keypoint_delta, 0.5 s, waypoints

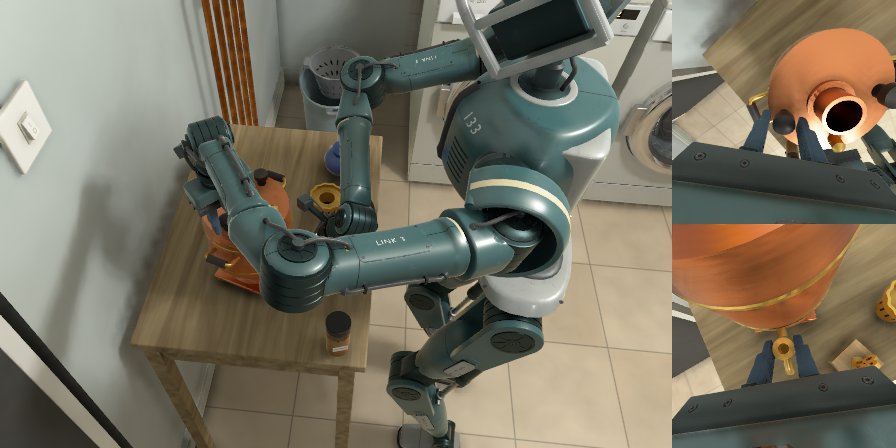R -56 965 673, -50 84 22, 40 0 92, 27. L -188 831 659, 0 100 0, 80 0 60, 36. Base. Camera 1074, 1 79 62, 100 -2 0

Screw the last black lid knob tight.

R500500500501500505498500497 L500501500485499507514499491 B500500500
